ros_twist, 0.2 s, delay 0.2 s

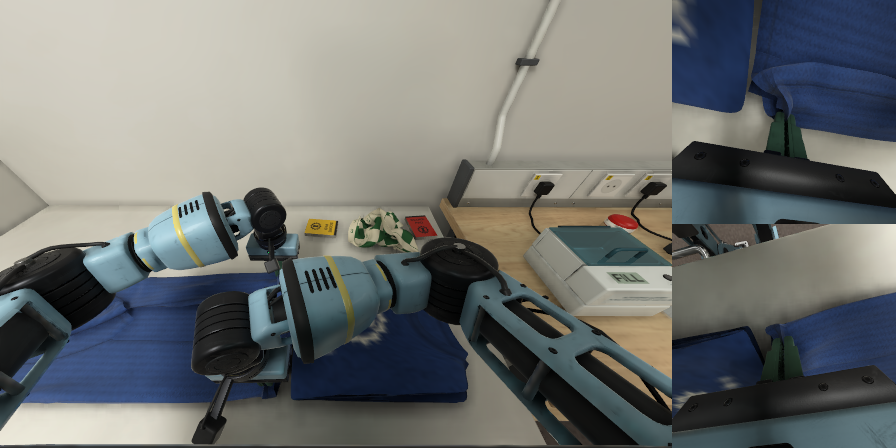R 283 128 898, 1 -1 -100, -2 100 -1, 4. L 521 146 892, 1 1 -100, 0 100 1, 2. Base. Head 0 42. Camera 166 0 1380, 74 0 -67, 0 -100 0

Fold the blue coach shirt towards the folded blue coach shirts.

right_twist: {linear: {x: -0.009, y: -0.014, z: 0.113}, angular: {x: 0.17, y: 0.00, z: 0.00}}
right_gripper: {position: 0.002}
left_twist: {linear: {x: -0.009, y: -0.024, z: 0.115}, angular: {x: 0.14, y: -0.01, z: -0.04}}
left_gripper: {position: 0.002}
cmd_vel: {linear: {x: 0.000, y: 0.000}, angular: {z: 0.00}}
head: {pan: 0.00, tilt: 0.00}
